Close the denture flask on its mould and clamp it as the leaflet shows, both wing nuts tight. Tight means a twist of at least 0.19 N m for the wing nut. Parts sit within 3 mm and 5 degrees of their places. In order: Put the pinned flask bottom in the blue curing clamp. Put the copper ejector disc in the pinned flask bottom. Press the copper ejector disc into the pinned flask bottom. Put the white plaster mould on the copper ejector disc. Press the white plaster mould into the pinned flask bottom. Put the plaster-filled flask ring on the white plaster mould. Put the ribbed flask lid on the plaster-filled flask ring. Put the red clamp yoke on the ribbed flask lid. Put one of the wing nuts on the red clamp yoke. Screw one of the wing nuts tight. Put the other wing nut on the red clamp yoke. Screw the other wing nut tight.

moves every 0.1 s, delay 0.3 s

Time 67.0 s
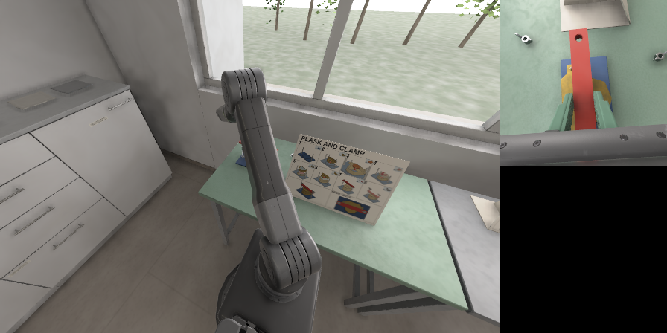C547 R511646423545587478457500410028e496546359

R499503498501500500500
R500504498
R501503499
R500503499
R500503499
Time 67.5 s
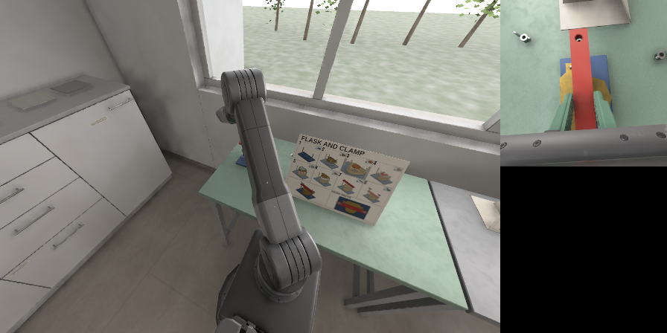C547 R511648423545587479457500410028e496546359

R500503499
R500503499
R500503499
R500503498
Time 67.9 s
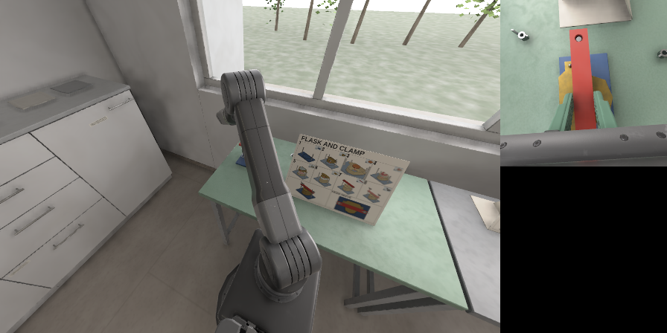C547 R511650423545587479457500410028e496547360

R501503498
R500504499
R500504499
R500503499
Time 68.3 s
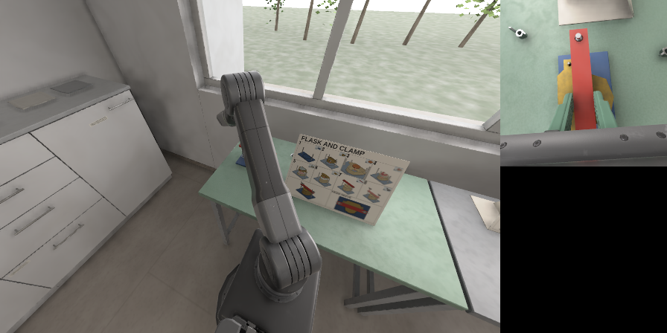C547 R511652423545587479457501410028e495548361

R500502498
hold
hold
R500498499500500500500
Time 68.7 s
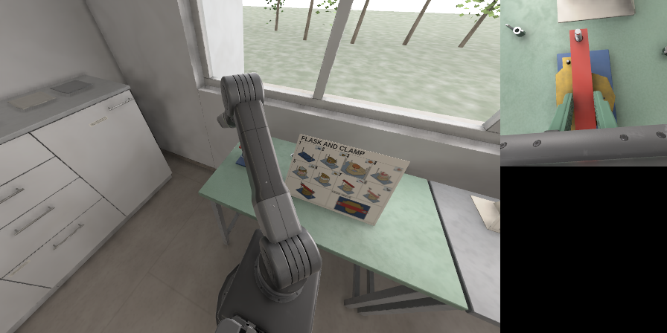C547 R511654423545587479457500410028e495550361

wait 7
R500499499500500500514
hold
hold
hold
hold
hold
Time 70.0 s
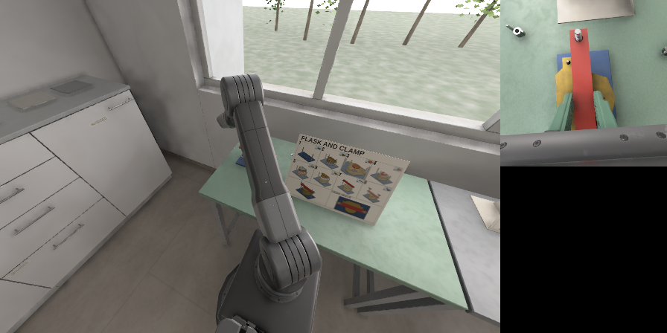C547 R511654423546586478457500410028e495550362

R501499498
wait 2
R501498499
R501490498501500501500
R501481495503502502500
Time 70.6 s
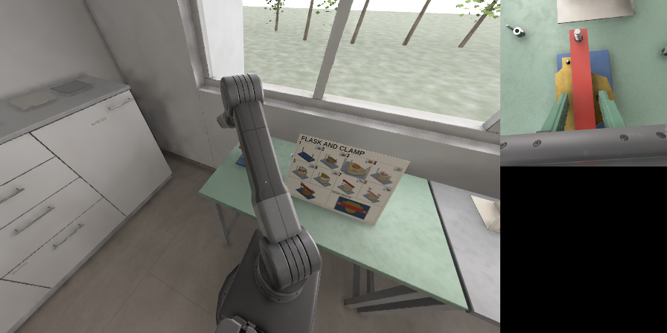C547 R511654423546586479457500410042e495550362

R501480481508506506500
R501485467514511510500
R500492459520514514500
R499499458522517516500
